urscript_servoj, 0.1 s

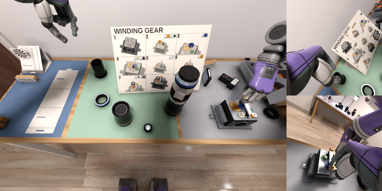R joints 96 63 -85 72 106 -110 -146, 395 -412 117, 0 0 -100, -92 38 0, 12, tips 15 33 125, 24 59 126, 7 60 125, -10 40 66. L joints 125 69 -86 115 90 -67 19, 481 220 323, 0 0 -100, -87 50 0, 11, tips 15 -28 124, 15 -65 126, 6 -44 74, -10 -40 66. Torso joints 468. Base. Head 0 57. Camera 139 0 522, 54 0 -84, 0 -100 0
servoj([1.6671, 1.0961, -1.4899, 1.2644, 1.8451, -1.9211, -2.5511]) # right
rq_move(224) # right
set_thumb([0.015, 0.033, 0.125]) # right
set_index([0.024, 0.059, 0.126]) # right
set_middle([0.007, 0.060, 0.125]) # right
set_ring([-0.010, 0.040, 0.066]) # right
servoj([2.1751, 1.2017, -1.4981, 2.0114, 1.5658, -1.1749, 0.3313]) # left
rq_move(226) # left
set_thumb([0.015, -0.028, 0.124]) # left
set_index([0.015, -0.065, 0.126]) # left
set_middle([0.006, -0.044, 0.074]) # left
set_ring([-0.010, -0.040, 0.066]) # left
set_torso([0.468])
set_base([0.000, 0.000, 0.0000])
set_head([0.0005, 0.9964])

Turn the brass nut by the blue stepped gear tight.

servoj([1.6630, 1.1083, -1.5025, 1.2377, 1.9038, -1.8766, -2.4672]) # right
rq_move(255) # right
set_thumb([0.015, 0.033, 0.124]) # right
set_index([0.024, 0.053, 0.125]) # right
set_middle([0.007, 0.055, 0.125]) # right
set_ring([-0.010, 0.041, 0.066]) # right
servoj([2.1668, 1.2015, -1.5033, 2.0112, 1.5614, -1.1683, 0.3313]) # left
rq_move(224) # left
set_index([0.015, -0.065, 0.125]) # left
set_ring([-0.010, -0.040, 0.065]) # left
set_torso([0.470])
set_head([0.0016, 0.9958])
